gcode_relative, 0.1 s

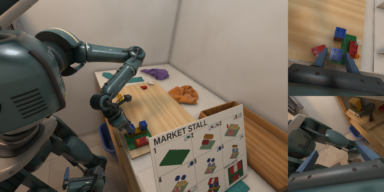R 191 -40 781, -48 77 -42, 87 36 -35, 110. L 350 133 876, 49 26 -83, 48 -87 1, 49. Base. Camera 413 -305 1361, -2 82 -57, 99 8 8

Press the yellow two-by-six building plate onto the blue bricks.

G4 P0
